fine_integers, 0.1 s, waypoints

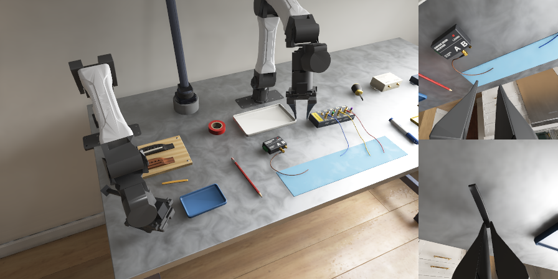R 482 -267 21, 17 22 -96, -72 69 3, 7. L 351 267 136, 42 -8 -90, 57 80 19, 30. Camera 903 -265 699, -68 27 -68, 38 93 0
48164,-26712,2108,-11276,26560,2040,700,35110,26749,13633,8818,25557,812,2991

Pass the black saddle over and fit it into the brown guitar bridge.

47953,-26019,3097,-11456,26365,1618,0,35507,24326,14547,7824,25495,244,3047
